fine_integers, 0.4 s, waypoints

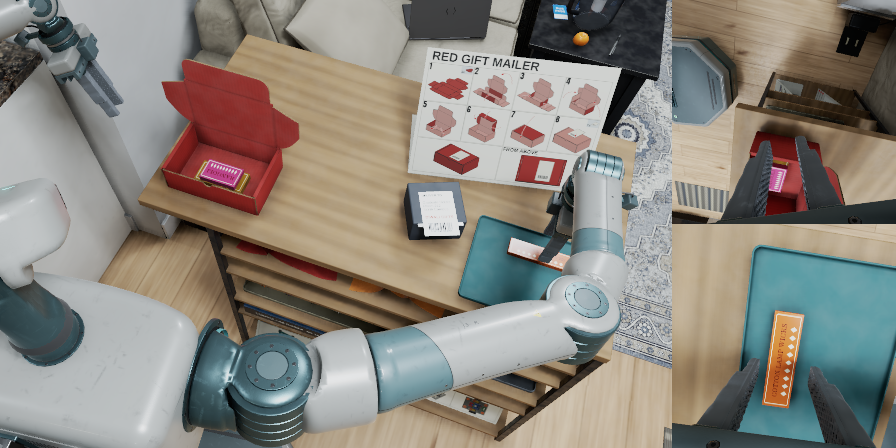R 597 -687 926, 0 0 -100, -99 14 0, 59. L 664 298 1041, -4 -34 -94, 97 20 -12, 29. Base. Camera -106 -340 2003, 51 9 -85, 21 -98 3
59725,-68676,92631,-20568,23735,20,5905,66416,29794,104145,18291,22870,-4422,2876,0,0,0

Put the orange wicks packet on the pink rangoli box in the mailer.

59625,-68505,88379,-20568,23739,18,5905,66426,29767,104131,18295,22871,-4425,2876,-13,0,0
